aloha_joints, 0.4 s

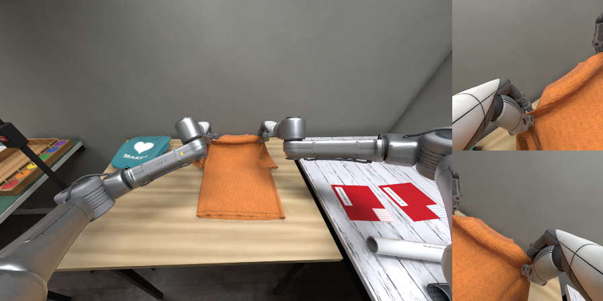R joints 71 60 -87 104 25 -43 91, 757 -186 93, 25 16 -96, 96 8 26, 0, tips 18 48 132, 26 61 135, 6 60 134, -11 56 131. L joints 53 32 -53 99 18 -71 65, 757 59 94, 25 -11 -96, -96 9 -26, 0, tips 18 -45 133, 24 -60 136, 6 -58 135, -11 -53 132. Torso joints 632. Base. Camera 141 -3 559, 76 -2 -65, -3 -100 0
[0.930, 0.559, -0.924, 1.727, 0.322, -1.238, 1.143, 0.00, 0.018, -0.045, 0.133, 0.024, -0.060, 0.136, 0.006, -0.058, 0.135, -0.011, -0.053, 0.132, 1.243, 1.049, -1.520, 1.814, 0.436, -0.754, 1.595, 0.00, 0.018, 0.048, 0.132, 0.026, 0.061, 0.135, 0.006, 0.060, 0.134, -0.011, 0.056, 0.131, 0.632, 0.000, 0.000, 0.000]

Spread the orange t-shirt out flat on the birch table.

[0.931, 0.558, -0.924, 1.723, 0.323, -1.236, 1.141, 0.00, 0.020, -0.063, 0.125, 0.022, -0.047, 0.131, 0.006, -0.053, 0.132, -0.011, -0.054, 0.132, 1.243, 1.047, -1.521, 1.809, 0.437, -0.752, 1.594, 0.00, 0.019, 0.062, 0.126, 0.023, 0.048, 0.130, 0.006, 0.055, 0.132, -0.011, 0.056, 0.131, 0.632, 0.000, 0.000, 0.000]
